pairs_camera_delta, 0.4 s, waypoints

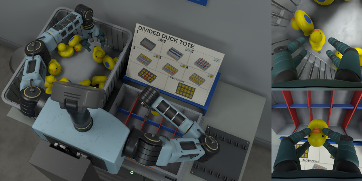R 98 73 1646, 20 24 95, -91 -32 27, 25, tips 19 -21 130, 19 21 131, -19 22 131, -19 -22 131. L -209 -235 1840, 15 59 79, -97 23 1, 53, tips 18 35 131, 19 -34 131, -19 -34 131, -19 34 131. Base. Camera 1699, -1 -41 -91

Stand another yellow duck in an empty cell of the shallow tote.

R: position x=+0 y=+13 z=+29 grip=-15 thumb thumb_x=+0 thumb_y=+7 thumb_z=-2 index index_x=+1 index_y=-13 index_z=-4 middle middle_x=+1 middle_y=-12 middle_z=-4 ring ring_x=+1 ring_y=+13 ring_z=-4 | L: position x=+0 y=+1 z=+1 grip=-11 thumb thumb_x=+0 thumb_y=-7 thumb_z=-1 index index_x=+0 index_y=+9 index_z=-1 middle middle_x=+0 middle_y=+9 middle_z=-1 ring ring_x=+0 ring_y=-9 ring_z=-1 | base forward=+0 left=+0 turn_left=+0.0
